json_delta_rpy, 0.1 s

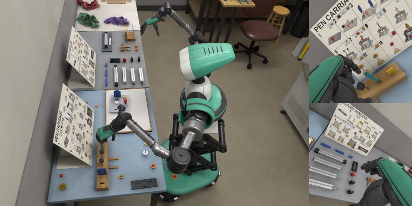R 404 -459 329, 0 1 -100, 100 0 0, 96, tips 15 -12 123, 21 106 124, 4 106 125, -13 107 122, -28 104 102. L 530 345 142, 0 -1 -100, -98 -22 0, 39, tips 15 -9 124, 15 -84 125, 6 -43 74, -10 -40 66, -21 -39 59. Base. Camera 241 1089 1286, 4 -68 -73, -99 -12 6

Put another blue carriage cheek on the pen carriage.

{"left": {"position": {"x": -2.3, "y": 23.3, "z": -1.3}, "rotation": {"roll": 0.2, "pitch": -0.1, "yaw": 0.5}}}
